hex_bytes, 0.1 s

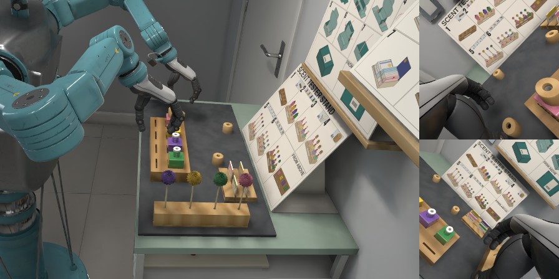R -59 503 860, 0 100 0, 98 0 17, 50, tips 15 14 124, 24 79 125, 7 79 125. L -10 620 1272, 0 100 0, -100 0 -5, 51, tips 15 -14 124, 24 -80 125, 7 -80 125. Base. Camera 715, 7 52 85, 99 -13 0

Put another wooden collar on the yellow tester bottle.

8008008008008008007988008008008008008008008008007FC8038617FF8057E077F800800800800800800800800800800800800
